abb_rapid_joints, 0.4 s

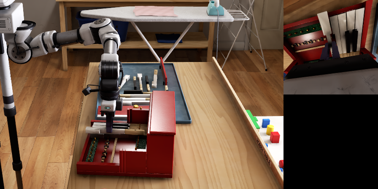R joints 2 105 97 90 74 84 -85, 615 -408 78, -1 0 -100, 10 100 0, 10. Torso joints 601. Base. Camera 654 -1842 843, 5 91 -40, 100 -5 1
MoveAbsJ [2.5,105.4,96.8,89.8,73.9,83.7,-84.9], vmax, fine, tool0;
g_MoveTo 9.6;
Set_torso [600.7];
Set_base [0.0,0.0,0.0];

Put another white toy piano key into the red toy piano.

MoveAbsJ [2.7,105.2,97.2,88.4,74.3,83.8,-83.7], vmax, fine, tool0;
g_MoveTo 6.3;
